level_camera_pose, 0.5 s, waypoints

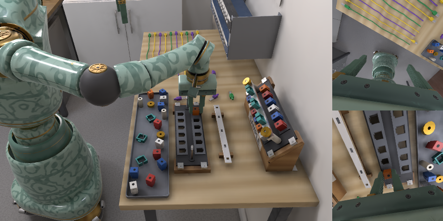R 73 580 653, 0 100 0, -100 0 0, 22. L -183 397 1004, 0 100 0, 27 0 -96, 110. Camera 625, -3 67 75, 100 4 0
R518645413500600500400500500022 L454599501500600500527500404110

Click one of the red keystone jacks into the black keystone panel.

R518643413500600499400500500037
